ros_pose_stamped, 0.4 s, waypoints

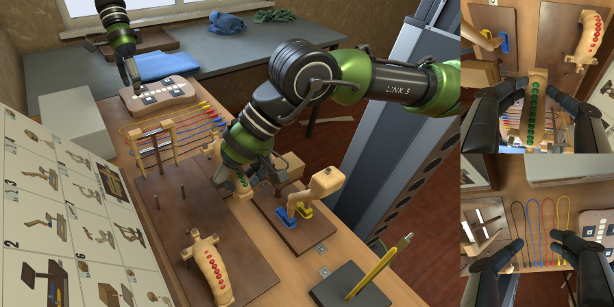R 647 -298 205, -1 0 -100, 14 -99 0, 41, tips 0 -30 145, 12 28 146, -12 28 146. L 513 93 174, -2 -16 -99, 99 14 -5, 27, tips 0 21 143, 12 -20 145, -12 -25 146. Base. Camera 669 382 558, -30 -66 -69, -92 40 2
right_pose: {position: {x: 0.6474, y: -0.2979, z: 0.2045}, orientation: {x: -0.997, y: -0.071, z: 0.004, w: 0.001}}
right_gripper: {position: 0.0408}
right_thumb: {thumb_x: 0.0000, thumb_y: -0.0299, thumb_z: 0.1454}
right_index: {index_x: 0.0115, index_y: 0.0280, index_z: 0.1464}
right_middle: {middle_x: -0.0115, middle_y: 0.0280, middle_z: 0.1464}
left_pose: {position: {x: 0.5134, y: 0.0930, z: 0.1739}, orientation: {x: 0.654, y: 0.752, z: -0.069, w: 0.044}}
left_gripper: {position: 0.0267}
left_thumb: {thumb_x: 0.0000, thumb_y: 0.0210, thumb_z: 0.1432}
left_index: {index_x: 0.0115, index_y: -0.0205, index_z: 0.1450}
left_middle: {middle_x: -0.0115, middle_y: -0.0250, middle_z: 0.1464}
base: {forward: 0.0000, left: 0.0000, turn_left: 0.000}

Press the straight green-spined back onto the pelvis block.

right_pose: {position: {x: 0.6476, y: -0.2980, z: 0.2045}, orientation: {x: -0.997, y: -0.072, z: 0.003, w: 0.001}}
right_thumb: {thumb_x: 0.0000, thumb_y: -0.0301, thumb_z: 0.1452}
right_index: {index_x: 0.0115, index_y: 0.0284, index_z: 0.1464}
right_middle: {middle_x: -0.0115, middle_y: 0.0284, middle_z: 0.1464}
left_pose: {position: {x: 0.4196, y: 0.1293, z: 0.2493}, orientation: {x: 0.658, y: 0.749, z: -0.076, w: 0.024}}
left_gripper: {position: 0.0118}
left_thumb: {thumb_x: 0.0000, thumb_y: -0.0040, thumb_z: 0.1324}
left_index: {index_x: 0.0115, index_y: -0.0035, index_z: 0.1390}
left_middle: {middle_x: -0.0115, middle_y: 0.0006, middle_z: 0.1362}
base: {forward: 0.0001, left: 0.0000, turn_left: 0.000}
